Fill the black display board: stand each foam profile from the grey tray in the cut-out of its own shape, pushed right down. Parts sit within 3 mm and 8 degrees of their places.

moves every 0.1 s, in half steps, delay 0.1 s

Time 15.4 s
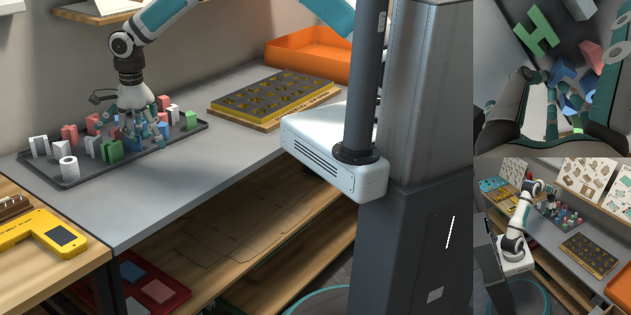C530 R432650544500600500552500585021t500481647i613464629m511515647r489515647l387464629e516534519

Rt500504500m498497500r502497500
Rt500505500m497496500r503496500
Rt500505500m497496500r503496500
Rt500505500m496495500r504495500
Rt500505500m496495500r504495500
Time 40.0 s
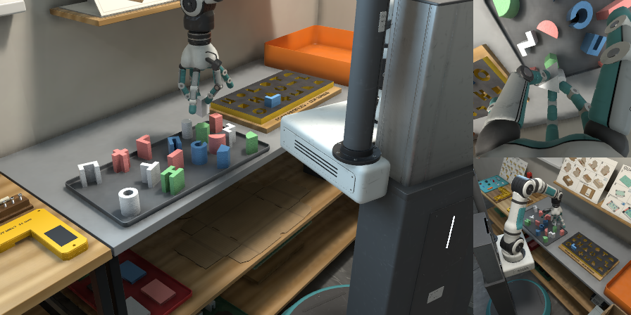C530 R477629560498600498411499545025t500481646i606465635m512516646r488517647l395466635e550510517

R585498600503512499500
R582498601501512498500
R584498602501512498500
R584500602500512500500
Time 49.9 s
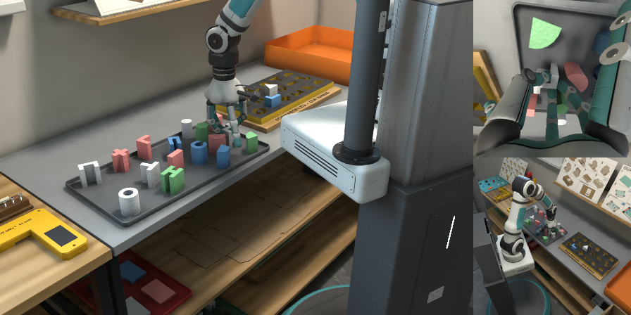C530 R490650550500600500400500503015t500485647i613463629m509512647r491512647l388463630e549510518

R503482499i498501502
R503466499l499499499
R503452499
R503442499
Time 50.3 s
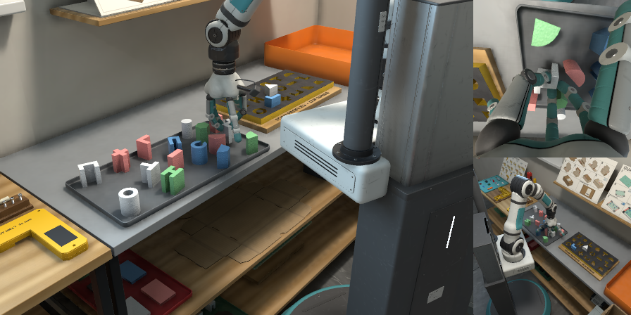C530 R491643550500600500400500503015t500485647i611464631m510513647r491512647l390464632e553508515

R502438501
R502448501
R500462500
R500478500
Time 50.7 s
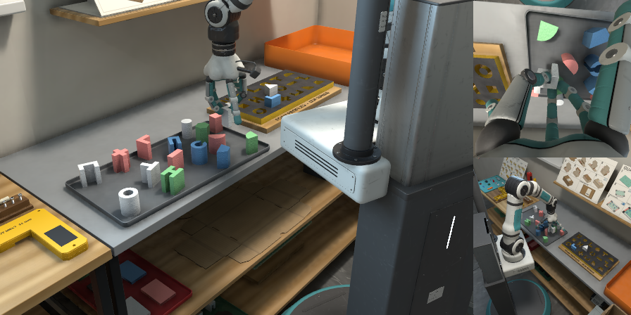C530 R490632550500600500400500503015t500485647i611464631m510513647r491512647l389464631e560505512

R503490499
hold
hold
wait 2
R509498512500504500500
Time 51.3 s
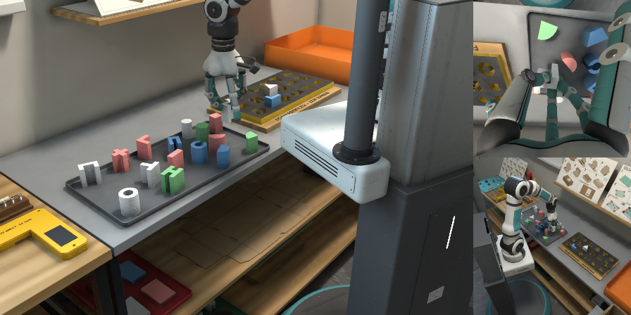C530 R491631550500600500400500503015t500485647i611464631m510513647r491512647l389464631e560505511

R520494531500512500500
R534492555500522500500
R546490575500530500500
R556490594500536500500
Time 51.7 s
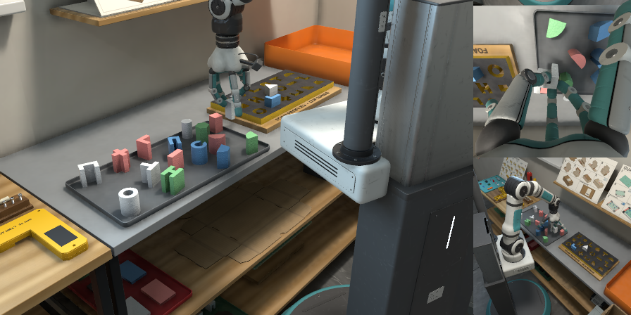C530 R496630559500600500401500515015t500485647i611464631m510513647r491512647l389464631e562505514

R562492604501540498500
R563496607501542498500
R563496607501542498500
R566498606501542498500
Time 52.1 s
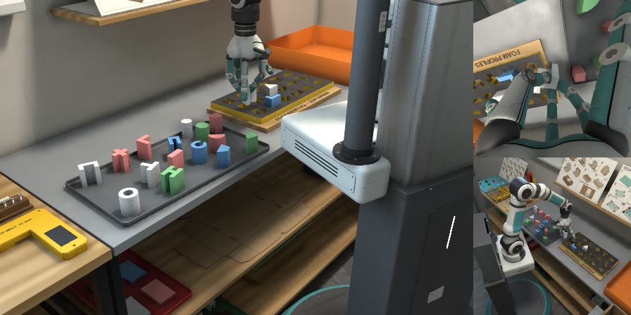C530 R508629582500600499411501545015t500485647i611464631m510513647r491512647l389464631e563507522

R565498608503542499500
R566498609503542499500
R566498609503542499500
R566500606501542498500
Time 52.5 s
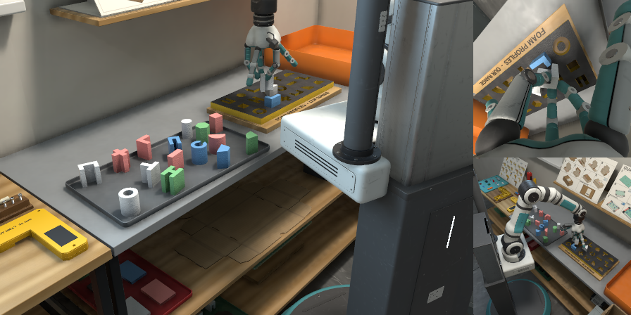C530 R520629603500600499427501568015t500485647i611464631m510513647r491512647l389464631e563510531

R566498606501542498500
R566500609503542499500
R567500607503542499500
R567504607501542498500
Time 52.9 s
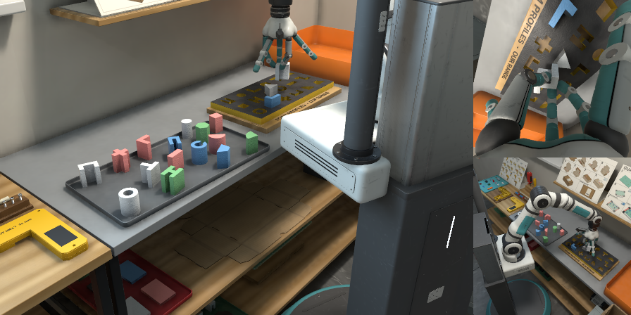C530 R534629628501600499452501588015t500485647i611464631m510513647r491512647l389464631e565516545

R566506606503542499500
R560510596503538499500
R553510583503532499500
R538510559503524499500
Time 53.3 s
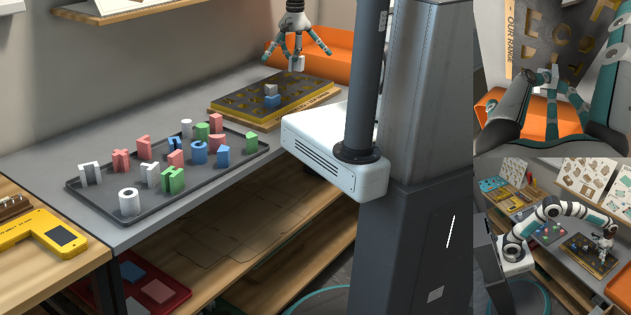C530 R549631653501600499485501599015t500485647i611464631m510513647r491512647l389464631e569530563

R526506537503516499500
R512502516
hold
hold
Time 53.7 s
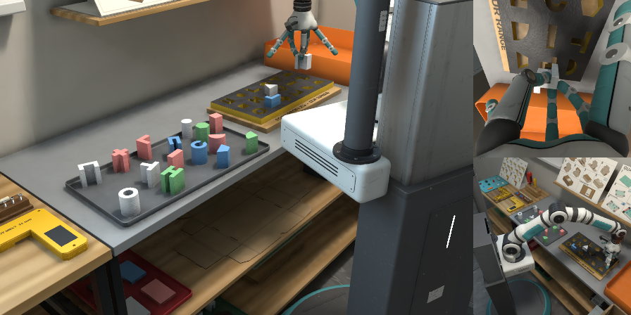C530 R554633661501600500495501600015t500485647i611464631m510513647r491512647l389464631e570534567

R499498497500500500500
hold
hold
R502502496506500501500
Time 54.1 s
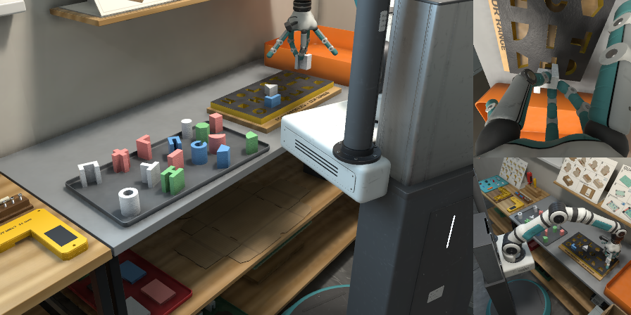C530 R554633661501600499495501600015t500485647i611464631m510513647r491512647l389464631e570534567

R503506495513500500500
R505510491519500503500
R505516491521500507500
R506518494520500506500
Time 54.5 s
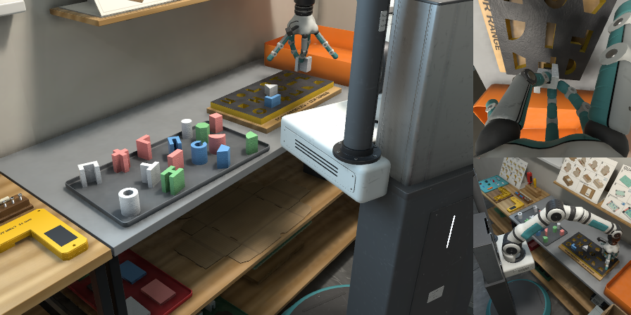C530 R555636660498599512495488599015t500485647i611464631m510513647r491512647l389464631e571528562

R503518495514500503500
R500516496508500502500
R500512496
R501510494
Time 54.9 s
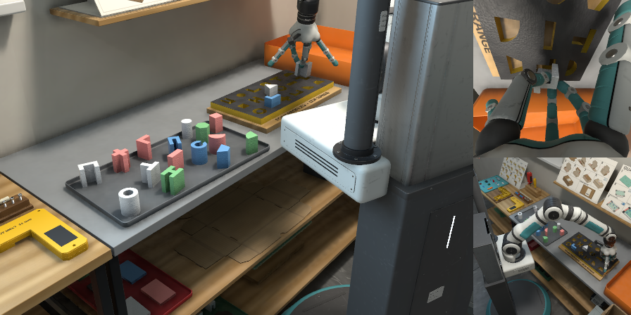C530 R555640659496598519496481598015t500485647i611464631m510513647r491512647l389464631e572527560

R503508490
R503506490
R502502492
R500502496
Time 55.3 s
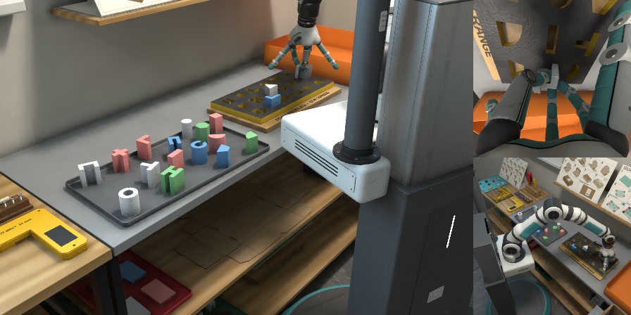C530 R555641658496598519496481598015t500485647i611464631m510513647r491512647l389464631e572526560

R499504497497500501500
R499508502492500498500
R500508509485500494500
R498514512479500493500
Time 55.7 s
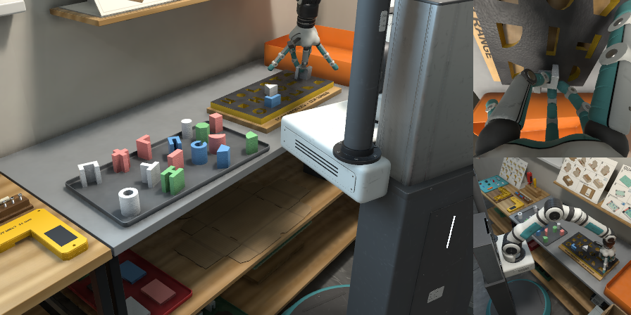C530 R555643658498599515495485599015t500485647i611464631m510513646r491512647l389464631e571528561

R497518514479500493500
R499516511484500496500
R501510503492500498500
R501504498
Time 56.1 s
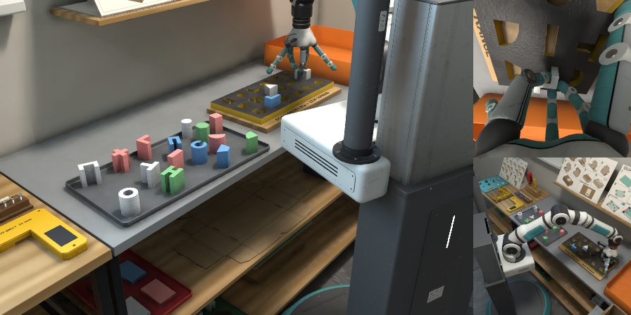C530 R554646661502600501495499600015t500485647i611464631m510513647r491512647l389464631e569537569

hold
hold
Rt500501499r501499499
Rm500499500r500499500
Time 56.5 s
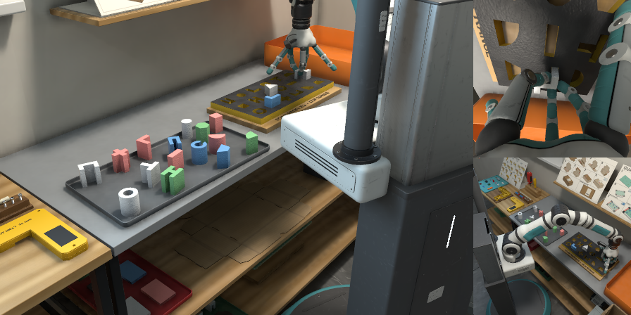C530 R554647660502600501495499600015t500485647i611464631m510513647r491512647l389464631e569538570

Rt500499500m500501500r499500500
Rm501501500r499501500
Rt500498501m501501500
Rt500498500m501501500r499501500
Rt500496500m502503500r498503500
Rt500494500i501500499m504505500r496506500l499500499
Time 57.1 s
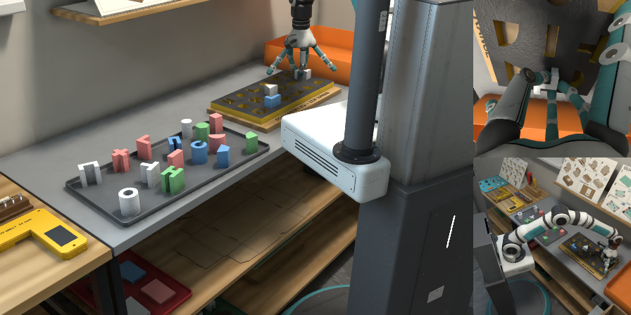C530 R554647660502600501495499600020t500482647i611464631m511515647r490514647l389464631e569538570

Rt500492500m505508500r495508500
Rm504506500r496506499l498500498
Ri501499499m502503500
Rl497499497
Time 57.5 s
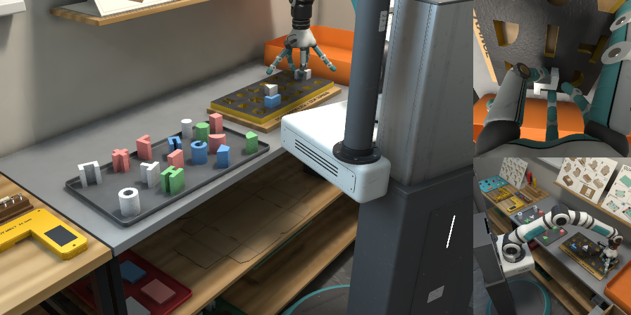C530 R554647660502600501495499600036t500475647i612464630m516521646r485520646l390464632e569538570

R501496498m500499500l496499496
R501482498
R499468497
R488464484
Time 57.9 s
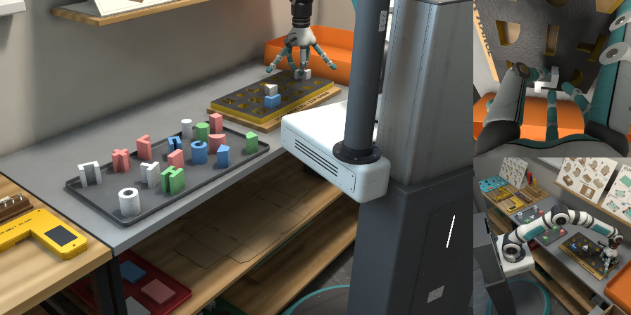C530 R554645660502600501495499600036t500475647i613463629m516521646r485521646l389464631e569538570

R471468469
R448476445
R429484425
R417492414
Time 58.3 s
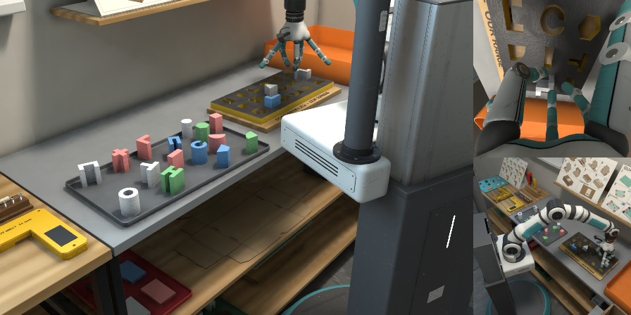C530 R543638649502600501495499600036t500475647i613463629m516521646r485521646l389464631e565528561

R412496410499500502500
R412498407
R412498407497502501500
R412498407
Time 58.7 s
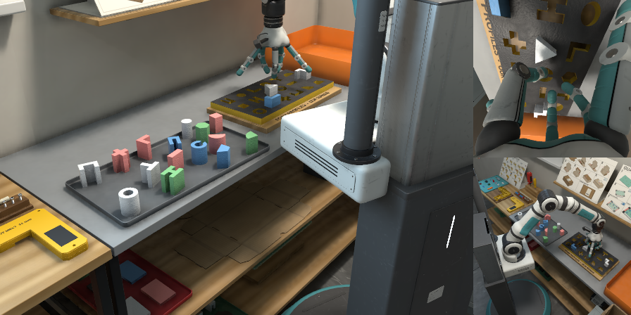C530 R524638628502600501496499600036t500475647i613463629m516521646r485521646l389464631e559521550

R412498407499500502500
R413498408
R413498408
R413498408498502504500
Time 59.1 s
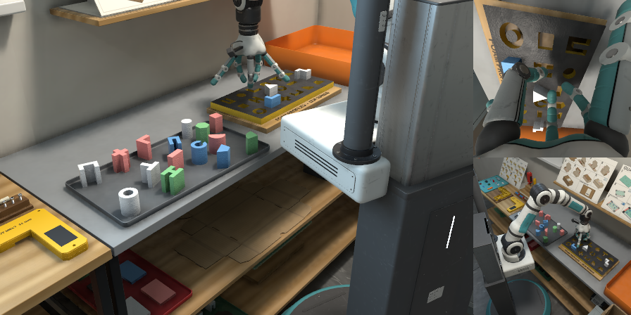C530 R506638610502600501496499600036t500475647i613463629m516521646r485521646l389464631e554518542

R413498408
R412500410
R412502410
R413504408
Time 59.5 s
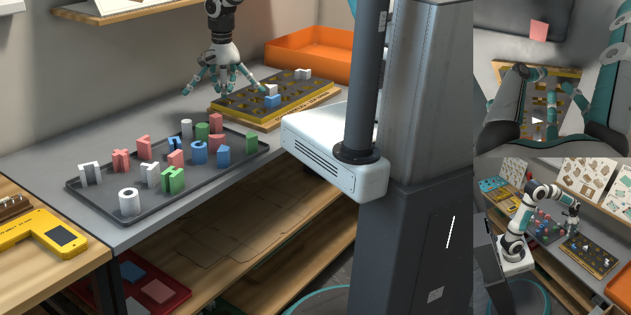C530 R484639587501600501497499600036t500475647i613463629m516521646r485521646l389464631e546516532

R415506409
R422510417
R433514430
R454512450
